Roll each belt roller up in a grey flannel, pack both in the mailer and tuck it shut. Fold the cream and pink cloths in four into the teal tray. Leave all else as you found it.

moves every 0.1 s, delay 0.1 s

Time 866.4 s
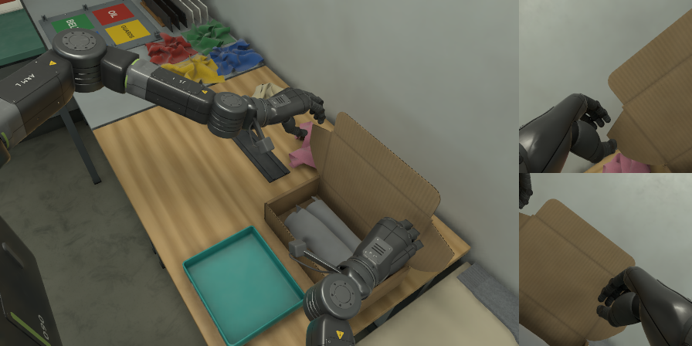C549 R564665354551572548552430549004t515537625i521556625m504556625r488557622l473559610e513651241 L531656422550582528428557461029t515475624i521431625m504431625r487430622l472429609e414612419

R503498510 L503506504
R503499506 L500509501
R503499504 L499512499
R503499504 L499515499e503507498
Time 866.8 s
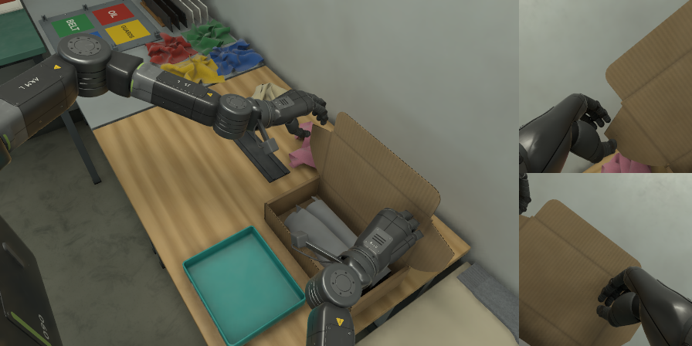C549 R566665358552571548551429548004t515537625i521556625m504556625r488557622l473559610e513652244 L532660423551582528428558461029t515475624i521431625m504431625r487430622l472429609e414615418

R503498504 L499517499
R503498503 L500515499
R502499502 L499513499
R501499501 L499509499
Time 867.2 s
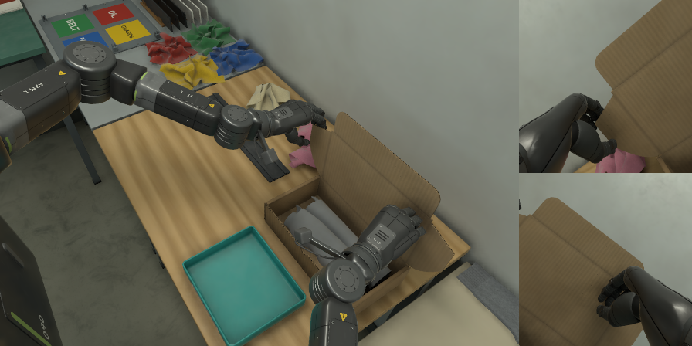C549 R567665359552571548551429548004t515537625i521556625m504556625r488557622l473559610e513652246 L532667423550582528428557461030t515475624i521431625m504431625r487430622l472429609e415619417

L499504500
L499501499
Li500500501
hold
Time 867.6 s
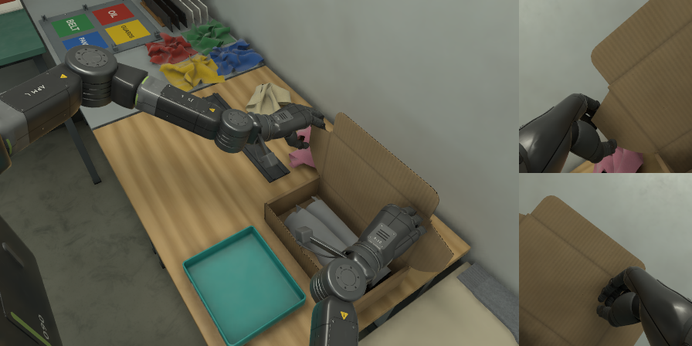C549 R567664359552571549551429548003t515537625i521556625m504556625r488557622l473559610e513652246 L532668423551582528428558461030t515475624i521430625m504431625r487430622l472429609e415620417

Li500501501
hold
Li500502500
L500500498i500502499
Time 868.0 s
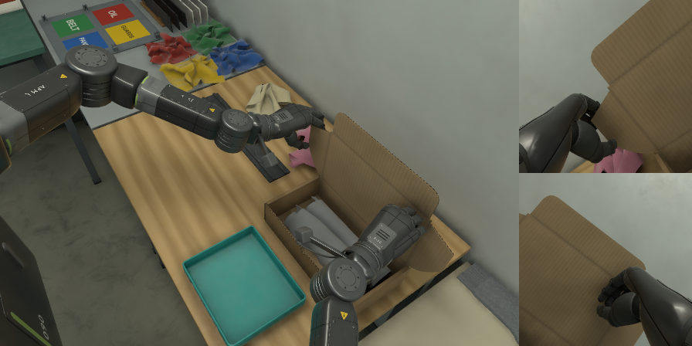C549 R567664359552571548551429548003t515537625i521556625m504556625r488557622l473559610e513652247 L532668423551582528428558461030t515475624i521430626m504431625r487430622l472429609e415620417

hold
Rm501501501
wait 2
L497497498500501500500
L495496498
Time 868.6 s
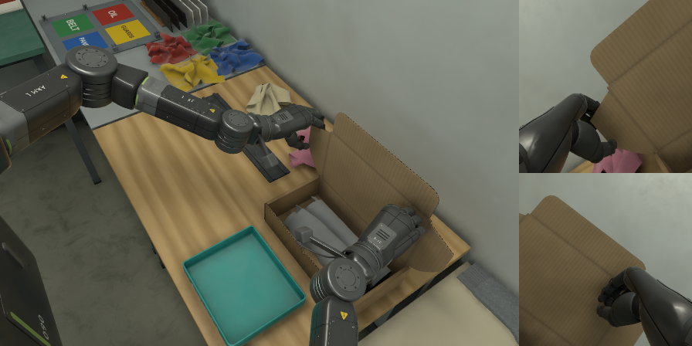C549 R567665359552571548551429548004t515537625i521556625m505556626r488557622l473559610e513652247 L532669423551582527428558461029t515475624i521431625m504431625r487430622l472429609e415620417

L493495497500501500500
Rm499501500 L492495497500502500500
L491496496
L490497495500502500500i499500500
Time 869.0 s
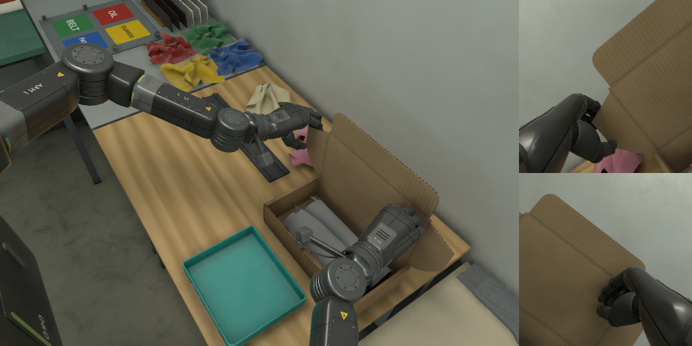C549 R567665359552571549551429548004t515537625i521556625m504556625r488557622l473559610e513652246 L529667422551582526427557462029t515475624i521431625m504431625r487430622l472429609e412619419

L490499494500502500500
L491499493500502500500
L492499492500502500500i500501500e496497502
L492499492500502500500
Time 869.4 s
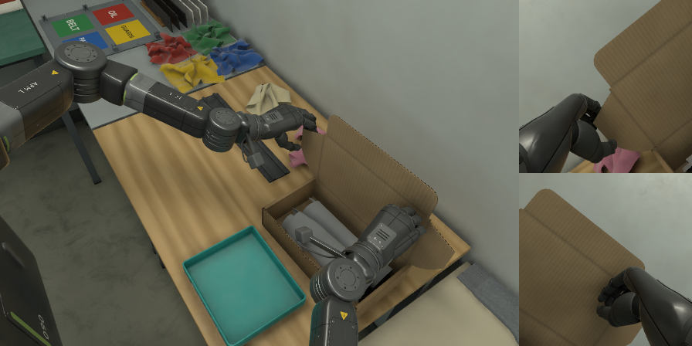C549 R567665359552571548551429548004t515537625i521556625m504556625r488557622l473559610e513652246 L526667419552582524426557464030t515475624i520430625m504431625r487430622l472429609e409619420

L493499491501502500500i501501500
L494499490500502500500
L495499490500502500500i501501500
L496499490500502500500
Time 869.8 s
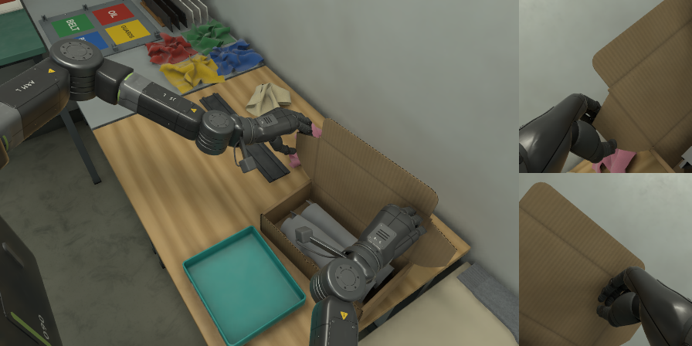C549 R567664360552571548551429548004t515537625i521556625m504556625r488557622l473559610e513652246 L523667416552582523425557466030t515475624i521431625m504431625r487430622l472429609e407618421

L497499489500502500500
L498499489500502500500
L499499489501502500500
L499499489501502500500
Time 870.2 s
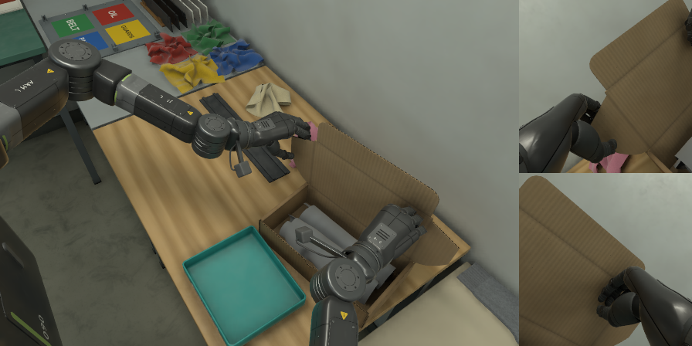C549 R567664359552571548551429548004t515537625i521556625m504556625r488557622l473559610e513652247 L522667412553582522424557468030t515475624i521431625m504431625r487430622l472429609e407619421

L500499488500502500500
L501499489500502500500
L503499489500502500500
Rm501501500 L504499489500502500500
